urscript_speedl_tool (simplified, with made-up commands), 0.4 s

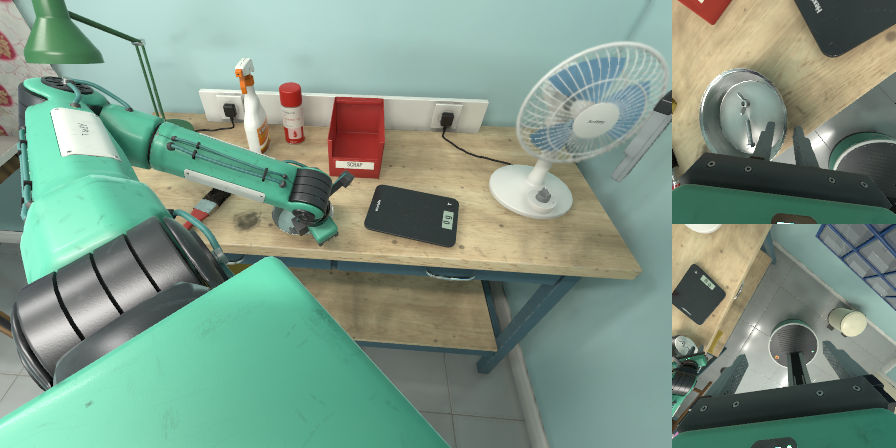R 329 213 223, 0 100 0, 65 0 -76, 110. L -43 594 515, 2 92 39, 55 31 -77, 27. Camera 632, 0 74 67, 100 0 0

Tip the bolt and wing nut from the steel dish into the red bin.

right: speedl(in_tool([-0.001, 0.001, 0.000, 0.00, 0.00, 0.00]), a=5)
right: rq_move(0)
left: speedl(in_tool([-0.004, 0.001, 0.017, 0.00, 0.00, 0.00]), a=5)
left: rq_move(191)
